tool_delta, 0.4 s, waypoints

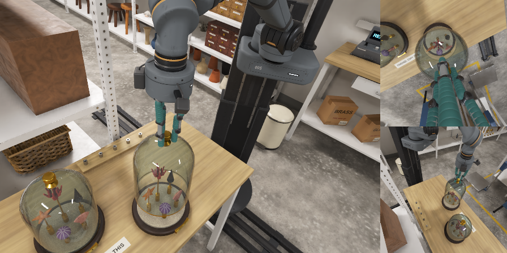R -12 420 441, 1 100 0, 47 0 88, 27. Base. Camera 759, 8 65 76, 99 -12 0

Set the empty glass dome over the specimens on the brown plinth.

R500501551499500500473 B500500500
